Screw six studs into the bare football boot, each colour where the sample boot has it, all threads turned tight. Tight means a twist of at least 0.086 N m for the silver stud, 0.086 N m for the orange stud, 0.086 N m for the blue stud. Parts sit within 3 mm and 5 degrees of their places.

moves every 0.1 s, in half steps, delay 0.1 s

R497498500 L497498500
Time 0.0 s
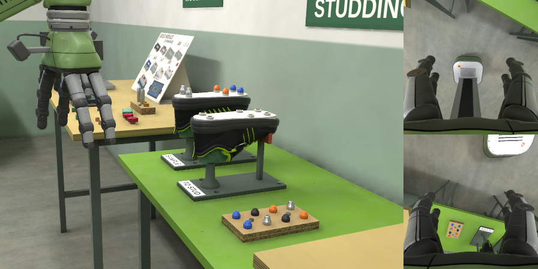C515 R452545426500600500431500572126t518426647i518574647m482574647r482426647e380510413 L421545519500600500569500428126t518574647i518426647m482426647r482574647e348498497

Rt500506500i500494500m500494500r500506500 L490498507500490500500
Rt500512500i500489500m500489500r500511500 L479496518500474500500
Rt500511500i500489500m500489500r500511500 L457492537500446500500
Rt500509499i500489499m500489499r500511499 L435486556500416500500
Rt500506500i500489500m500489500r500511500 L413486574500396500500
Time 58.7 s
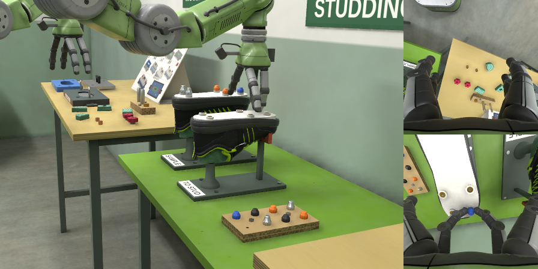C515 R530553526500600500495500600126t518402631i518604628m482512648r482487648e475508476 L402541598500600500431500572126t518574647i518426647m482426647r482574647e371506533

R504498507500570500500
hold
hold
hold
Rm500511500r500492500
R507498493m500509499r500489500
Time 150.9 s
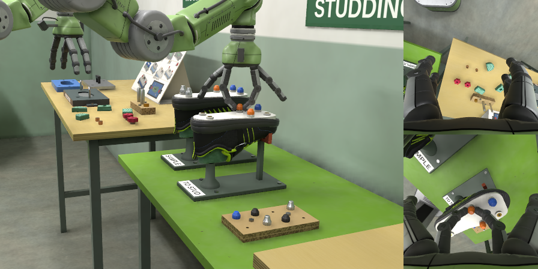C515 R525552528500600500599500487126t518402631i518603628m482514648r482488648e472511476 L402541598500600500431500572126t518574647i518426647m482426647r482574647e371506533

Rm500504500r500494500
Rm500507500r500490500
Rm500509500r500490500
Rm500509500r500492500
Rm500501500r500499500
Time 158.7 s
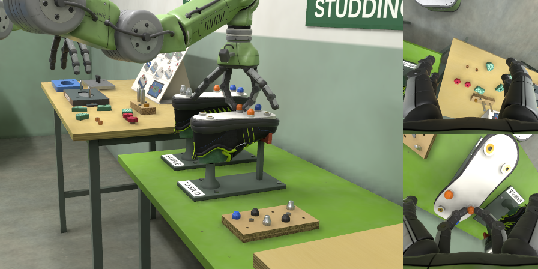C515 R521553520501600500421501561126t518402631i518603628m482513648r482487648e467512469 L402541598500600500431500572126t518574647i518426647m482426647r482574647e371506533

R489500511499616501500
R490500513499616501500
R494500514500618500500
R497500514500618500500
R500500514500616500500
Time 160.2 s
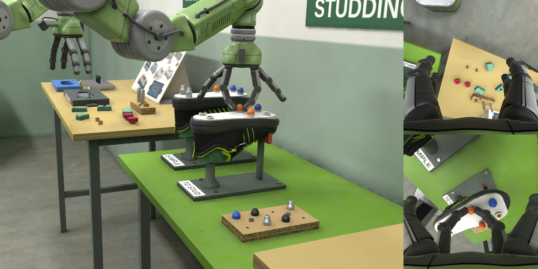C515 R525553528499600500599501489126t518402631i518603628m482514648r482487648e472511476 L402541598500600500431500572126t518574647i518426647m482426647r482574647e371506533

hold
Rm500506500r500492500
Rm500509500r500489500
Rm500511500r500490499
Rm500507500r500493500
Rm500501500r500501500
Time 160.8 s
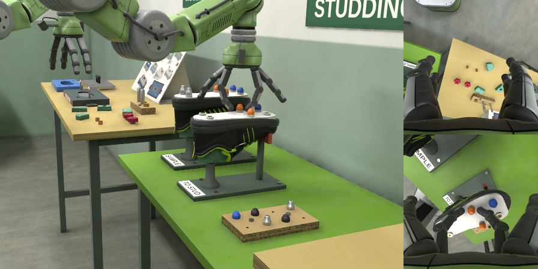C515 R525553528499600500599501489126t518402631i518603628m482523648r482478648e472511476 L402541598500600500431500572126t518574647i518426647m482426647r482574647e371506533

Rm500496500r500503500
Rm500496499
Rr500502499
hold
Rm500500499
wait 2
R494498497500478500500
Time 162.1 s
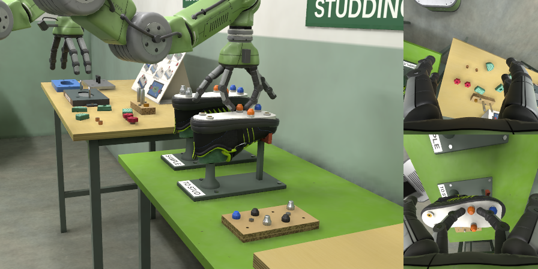C515 R522553527500600500587500548126t518402631i518603628m482519647r482481647e469513475 L402541598500600500431500572126t518574647i518426647m482426647r482574647e371506533

R487498484500384500500
R490498482500384500500
R494498480500382500500
R497498480499382501500
R500498480499384499500
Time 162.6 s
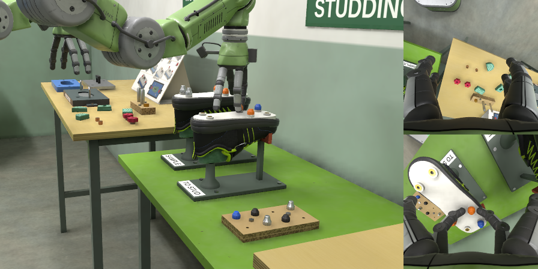C515 R520553524500600500503500600126t518402631i518603628m482519647r482481647e467514472 L402541598500600500431500572126t518574647i518426647m482426647r482574647e371506533

R504500482500384500500
R509500483500384500500
R511498486500384500500
R513498487500384500500
R516496490500384500500
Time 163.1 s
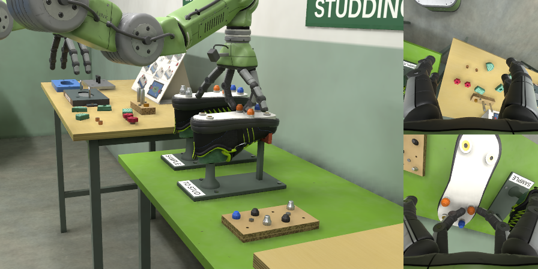C515 R522553520500600500416500554126t518402631i518603628m482519647r482481647e467512469 L402541598500600500431500572126t518574647i518426647m482426647r482574647e371506533

R516498493500384500500
R514500497501384499500
R516498501501384499500
R514498506501384499500
R513498510501382499500
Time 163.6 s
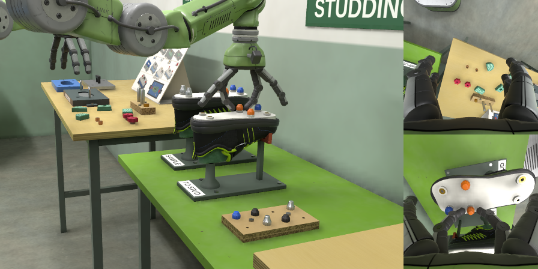C515 R526553520500600500411500455126t518402631i518603628m482519647r482481647e470506470 L402541598500600500431500572126t518574647i518426647m482426647r482574647e371506533

R510498510500384500500
R507496513500384500500
R503498514501384499500
R499498516501384499500
R497498514501384499500
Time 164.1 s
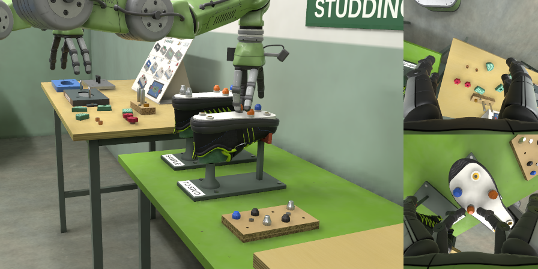C515 R528553523500600500494500400126t518402631i518603628m482519647r482481647e471500472 L402541598500600500431500572126t518574647i518426647m482426647r482574647e371506533

R494496514501384499500
R490498513501384499500
R486498511500384500500
R486498508500388500500
R486498506500406500500
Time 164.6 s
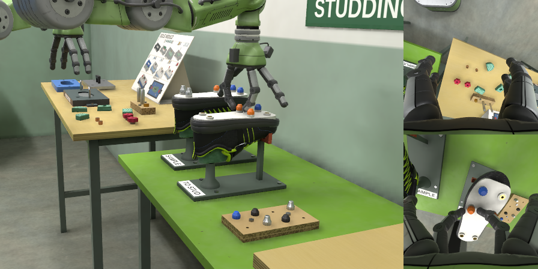C515 R526553527500600500582500443126t518402631i518603628m482519647r482481647e470495474 L402541598500600500431500572126t518574647i518426647m482426647r482574647e371506533

R490500501500430500500
R493498499500462500500
R497498497
hold
hold
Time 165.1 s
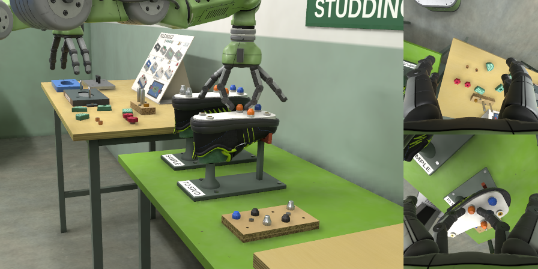C515 R525553528500600500598500482126t518402631i518603628m482519647r482481647e469494474 L402541598500600500431500572126t518574647i518426647m482426647r482574647e371506533

Rm500491500r500509500
Rm500490500
hold
Rm500491499r500506499
Rm500487497r500509498
Rm500485496r500513496
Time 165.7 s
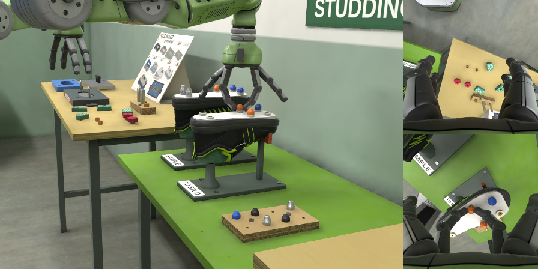C515 R525553528500600500598500482126t518402631i518603628m482513649r482487648e469494474 L402541598500600500431500572126t518574647i518426647m482426647r482574647e371506533

Rm500483493r500516494
Rm500481492r500518492
Rr500519492
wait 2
R501500496501522501500
R506500494501550501500
R509500492500582500500
R511500489500602500500
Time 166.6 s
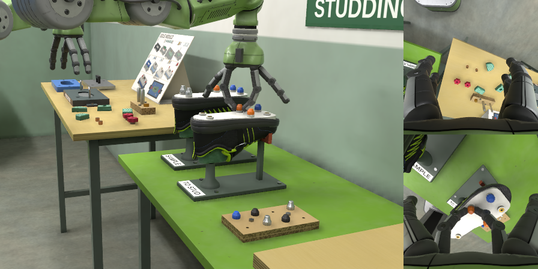C515 R526553527499600500588500452126t518402631i518603628m482513649r482487648e471495474 L402541598500600500431500572126t518574647i518426647m482426647r482574647e371506533

R511500486500614500500
R509500483500618500500
R504500482501618499500
R502500479501616499500
R497500480500616500500
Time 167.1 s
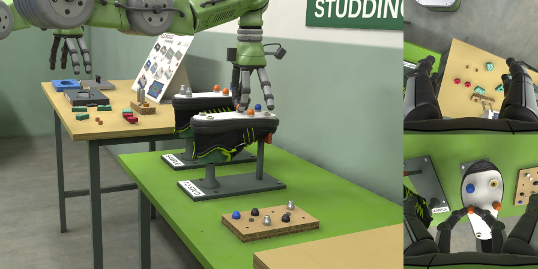C515 R529553524500600501505501400126t518402631i518603628m482513648r482487648e471501472 L402541598500600500431500572126t518574647i518426647m482426647r482574647e371506533

R494502480499616501500
R490500482500616500500
R489500483500616500500
R486500486500616500500
R483500489499616501500
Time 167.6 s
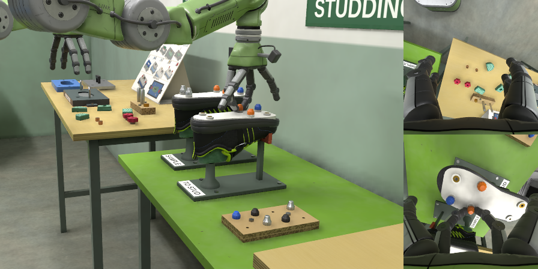C515 R527553520500600501417501445126t518402631i518603628m482513648r482487648e469507469 L402541598500600500431500572126t518574647i518426647m482426647r482574647e371506533

R480502491499616501500
R480502494499616501500
R482500498499616501500
R482500501499616501500
R483500506500616500500
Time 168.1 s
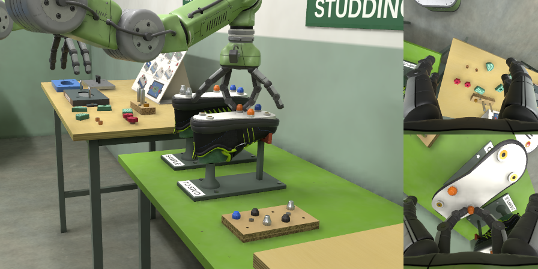C515 R522553520500600500410500543126t518402631i518603628m482513648r482487648e467512469 L402541598500600500431500572126t518574647i518426647m482426647r482574647e371506533

R483502508500616500500
R487502510499616501500
R490500513499616501500
R494500514500616500500
R497502514500616500500
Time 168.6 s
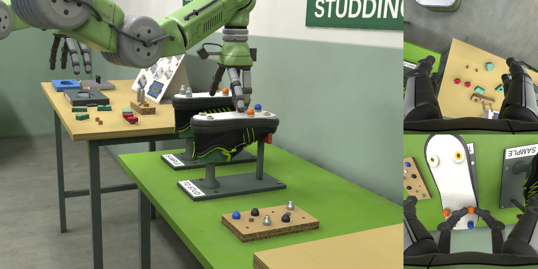C515 R520553523501600499491501600126t518402631i518603628m482513648r482487648e467514472 L402541598500600500431500572126t518574647i518426647m482426647r482574647e371506533

R500500514501618501500
R503500514501618501500
R508500511500616500500
R511500509500616500500
R517500503500618500500
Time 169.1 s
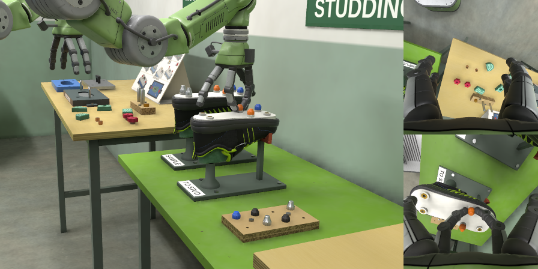C515 R521553528500600499580501559126t518402631i518603628m482514648r482488648e469513475 L402541598500600500431500572126t518574647i518426647m482426647r482574647e371506533

R518500499500614500500
R518500493500596500500
R516500487501572499500m500494497r500501499
R507500484501540499500m500491495r500500498
R503500483m500491495
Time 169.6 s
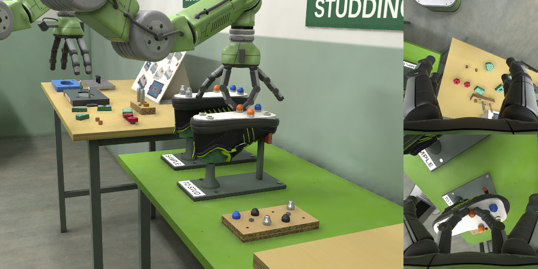C515 R524553530500600501600501491126t518402631i518603628m482513648r482489647e471511476 L402541599500600499431500572126t518574647i518426647m482426647r482574647e371506533

Rm500488494r500502497
Rm500486494r500503498
Rm500499497r500493499
Rm500506498r500491499
Rm500508498r500491498
Rm500510499r500493501
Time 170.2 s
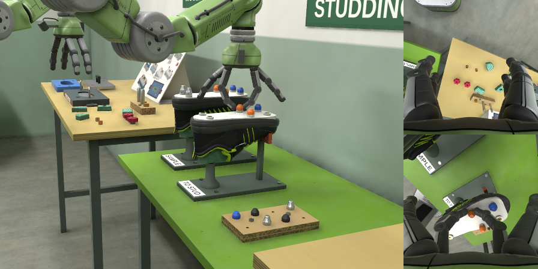C515 R525554529500600500599500490126t518402631i518603628m482515645r482483645e471512475 L402541598500600500431500572126t518574647i518426647m482426647r482574647e371506533

Rm500509501r500498502
Rm500503502r500500502
Rm500498502r500502501
Rm500496501
hold
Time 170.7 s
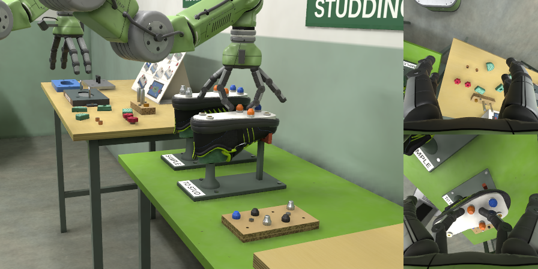C515 R525553528500600500599500490126t518402631i518603628m482522647r482480646e471512476 L402541598500600500431500572126t518574647i518426647m482426647r482574647e371506533

R497496494500500500500
hold
hold
hold
R493500499500460500500
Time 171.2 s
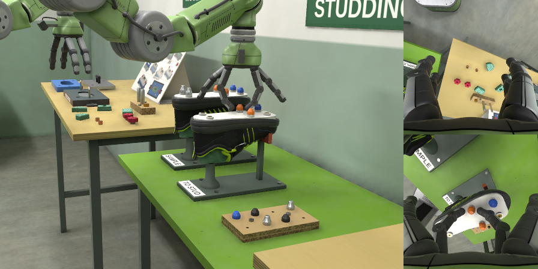C515 R524553528500600500599501490126t518402631i518603628m482520647r482480646e471511476 L402541598500600500431500572126t518574647i518426647m482426647r482574647e371506533

R486498497500420500500
R482498493500400500500
R483496491500406500500
R490498493500438500500
hold
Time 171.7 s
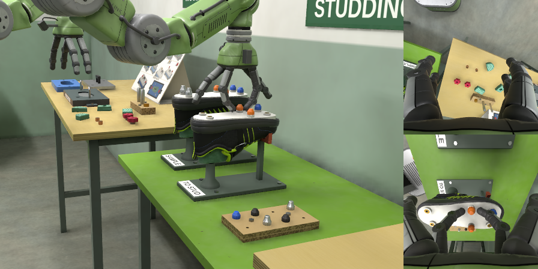C515 R521553527500600500584500554126t518402631i518603628m482520647r482480646e469513475 L402541598500600500431500572126t518574647i518426647m482426647r482574647e371506533

hold
hold
R497498497500500500500m500490500r500510500
R497498497
hold
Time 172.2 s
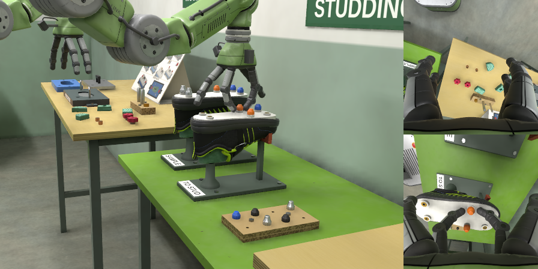C515 R521553527500600500581500558126t518402631i518603628m482516647r482484647e469513475 L402541598500600500431500572126t518574647i518426647m482426647r482574647e371506533

Rm500492499r500506500
Rm500488497r500510498
Rm500485496r500513497
Rm500484494r500515495
Rm500482492r500517494
Rm500481492r500519492
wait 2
R504500499500538500500
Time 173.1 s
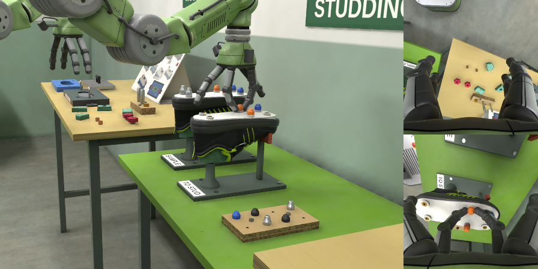C515 R522553527500600500581500558126t518402631i518603628m482513648r482487648e469513475 L402541598500600500431500572126t518574647i518426647m482426647r482574647e371506533

R510500501500578500500
R513500501500598500500
R513500499500594500500m500495498r500504498
R509500497501560499500m500491496r500507496
R501498496503524500500m500490495r500508495
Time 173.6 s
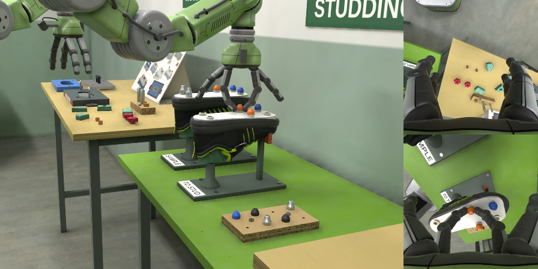C515 R525553528500600499600500494126t518402631i518603628m482514648r482486648e471511476 L402541598500600500431500572126t518574647i518426647m482426647r482574647e371506533

Rm500487494r500512494
R499498499m500484493r500515493
Rm500482492r500517493
hold
Rm500506500r500494500
Rm500510500r500489500
Rm500510499r500490499
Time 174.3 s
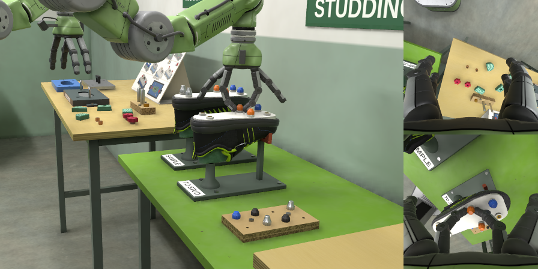C515 R525553528499600500600501492126t518402631i518603628m482515647r482485647e471512476 L402541598500600500431500572126t518574647i518426647m482426647r482574647e371506533

Rm500508500r500492500
Rm500501500r500499500
Rm500497500r500503500
hold
hold
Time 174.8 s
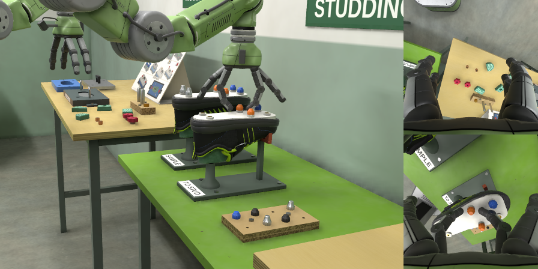C515 R524553528499600500600501492126t518402631i518603628m482521647r482478647e471512476 L402541598500600500431500572126t518574647i518426647m482426647r482574647e371506533

hold
hold
R497484497t500528515i500465519
R500470494t500537515i500459518
R507460476500494500500t500534512i500464514
R517462452500484500500t500521503i500480504
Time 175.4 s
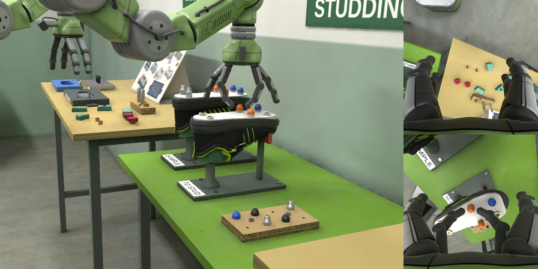C515 R525550528500600500600501493125t518431645i518572645m482520647r482480646e472510476 L402541598500600500431500572126t518574647i518426647m482426647r482574647e371506533

R522474434500458500500t500515501i500486501
R523490421500430500500t500514500i500487500
R520498415497404500500t500515500i500488500
R520498412497388500500t500514500i500488500
R522498411500380500500t500512500i500487500
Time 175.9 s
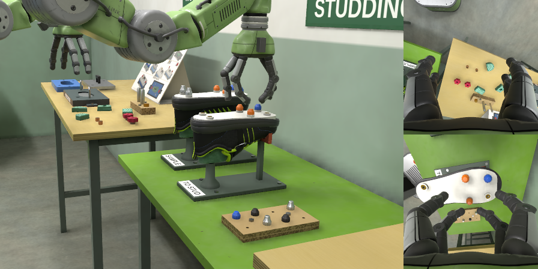C515 R531546510500600500588500547078t518456647i518550646m482520647r482480646e473511465 L402541598500600500431500572126t518574647i518426647m482426647r482574647e371506533

R525498408500380500500t500512500i500488500
R526504407500380500500t500512500i500488500
R529514407499380499500t500512500i500488500
R532532412499382499500t500511500i500488500
R532544421497382500500t500506500i500488500
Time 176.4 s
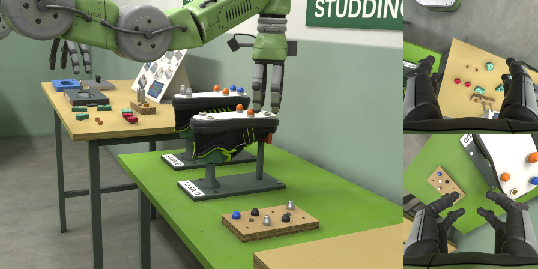C515 R538548486500600500502500600042t518475647i518532647m482520647r482480646e472510452 L402541598500600500431500572126t518574647i518426647m482426647r482574647e371506533

R530558431499380501500t500501500i500495500m500499500r500501500
R527568442500380500500t500504499i500496499m500494498r500507499
R526576455500380497500t500502500i500498500m500500499r500501500
R523580466500382497500i500495500m500501500r500499500
R521582479500382497500
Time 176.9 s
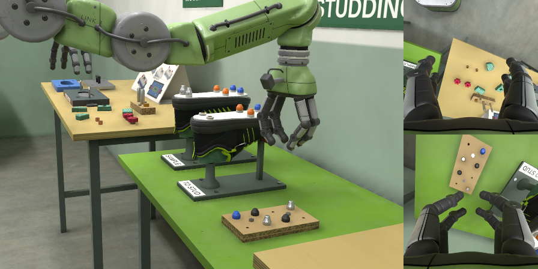C515 R546565471500600500414500551026t518481646i518523646m482517645r482483646e474514446 L402541598500600500431500572126t518574647i518426647m482426647r482574647e371506533

R520582486501382499500
R518582496501386499500
R516576501500394497500
R510558504500420497500
R504540504500448497500
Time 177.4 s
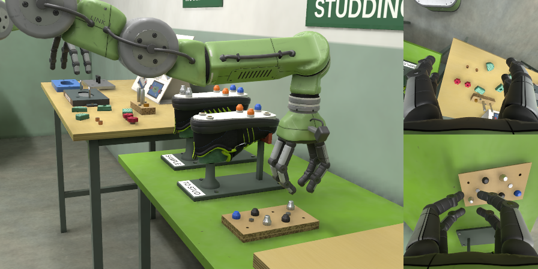C515 R551586469499600500410499457023t518481647i518520646m482519646r482481646e478515446 L402541598500600500431500572126t518574647i518426647m482426647r482574647e371506533

R500518503500474497500
hold
hold
hold
hold
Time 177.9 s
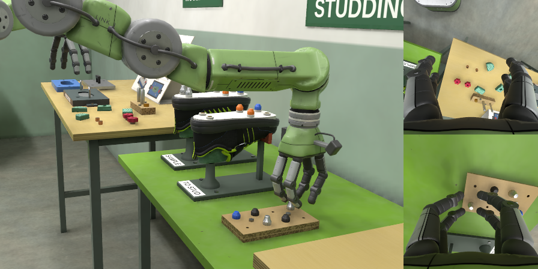C515 R551589470500600500418500442023t518481647i518520646m482519646r482481646e478515446 L402541598500600500431500572126t518574647i518426647m482426647r482574647e371506533

hold
hold
hold
R497498500
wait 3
R497508500e504512501
R497516500
R497520500
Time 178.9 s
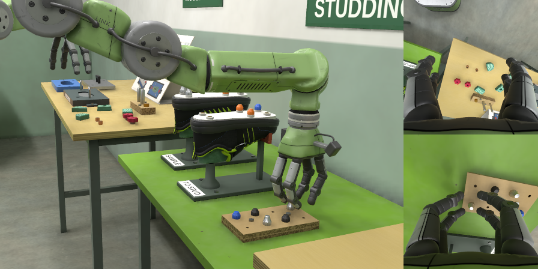C515 R551592470500600500418500442023t518481647i518520646m482519646r482481646e478517446 L402541598500600500431500572126t518574647i518426647m482426647r482574647e371506533

R499514501500500500500
R497510500
hold
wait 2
Rt500505500i500496500m500496500r500504500
hold
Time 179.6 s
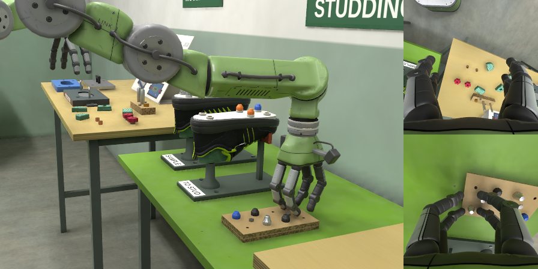C515 R551594470500600500418500442021t518482647i518519646m482519646r482481646e478517447 L402541598500600500431500572126t518574647i518426647m482426647r482574647e371506533

Rt500506500i500496500m500496500r500504500
Rt500505500i500496500m500496500r500504500
Rt500505500i500496500m500496500r500504500
Rt500505500i500496500m500496500r500504500
Rt500505500i500495500m500501500r500499500
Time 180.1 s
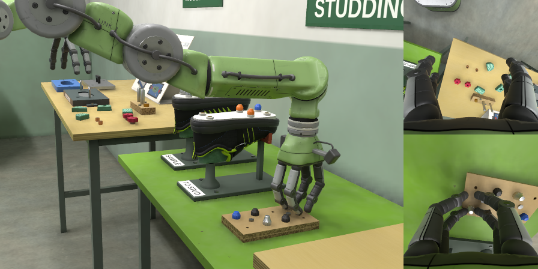C515 R551594470500600500418500442007t518490647i518513646m482514647r482486647e478517447 L402541598500600500431500572126t518574647i518426647m482426647r482574647e371506533

Rt500505500i500495500m500501500r500499500
Rt500504500i500495500
Ri500495500
R497492500i500495500
R496482499t500504498i500495498m500494498r500506498
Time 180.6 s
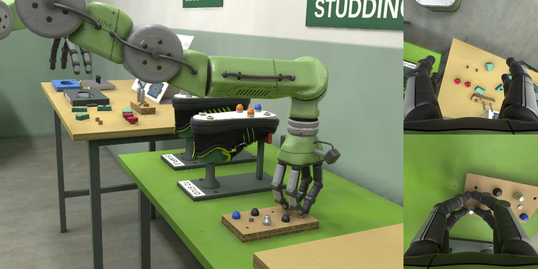C515 R551593470500600500418500442000t518494647i518508647m482515647r482485647e478517447 L402541598500600500431500572126t518574647i518426647m482426647r482574647e371506533

R499462499t500505498i500495497m500493498
R499440499500496500500i500495497r500506498
R499418501500484500500
R497402506500466500500t500504498
R496394513500446500500r500501500
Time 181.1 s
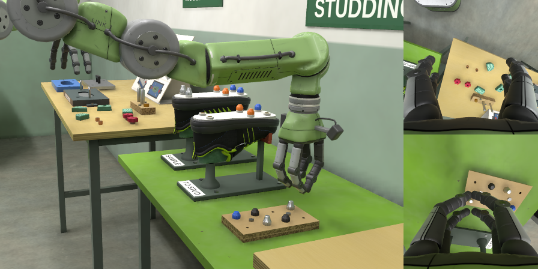C515 R551577471501600500425501433000t518496647i518508647m482508645r482491645e477514446 L402541598500600500431500572126t518574647i518426647m482426647r482574647e371506533

R490394521499430501500
R483396531499420501500t500503498i500495498
R470402541499416501500
R454412551500414503500
R440426562500414503500
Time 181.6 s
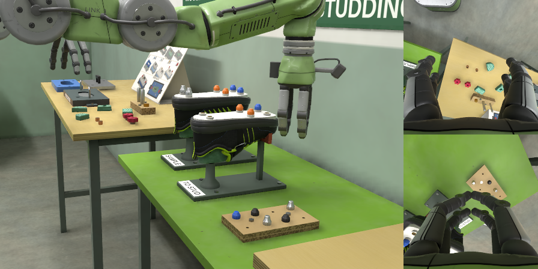C515 R545552479501600500484500401000t518495646i518508647m482508645r482492645e474502450 L402541598500600500431500572126t518574647i518426647m482426647r482574647e371506533

R429444570499414501500
R420464576500416500500
R413480580501416501500i500496498
R410492580500416503500
R408498577499416501500
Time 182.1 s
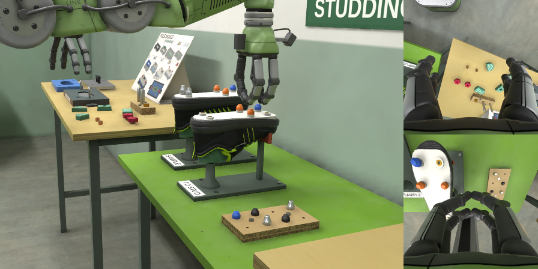C515 R525543499501600500556500417000t518495646i518508646m482508645r482492645e463497456 L402541598500600500431500572126t518574647i518426647m482426647r482574647e371506533

R408500577500418500500t500503499
R411502572501420501500
R420506562500424503500
R439512544500436503500
R463518525501456501500
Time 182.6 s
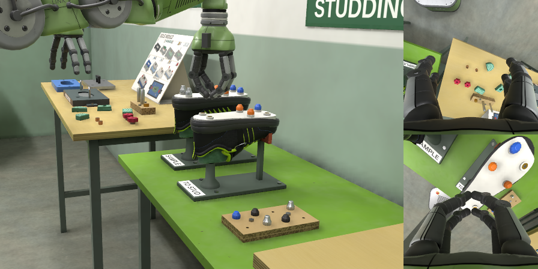C515 R505545516500600499596500471000t518495647i518508646m482508645r482492645e453496460 L402541598500600500431500572126t518574647i518426647m482426647r482574647e371506533

R484516510501476501500
R494508500t500502498
hold
hold
R500498497501500499500
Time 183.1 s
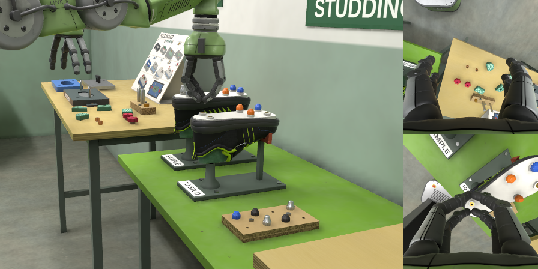C515 R502547517500600500598500481000t518495646i518508646m482508645r482492645e452497461 L402541598500600500431500572126t518574647i518426647m482426647r482574647e371506533

hold
R500498497500500500500
hold
Rt500499501i500498501m500499502r500501502
R504500493500502500500t500489501i500509501m500507502r500493502
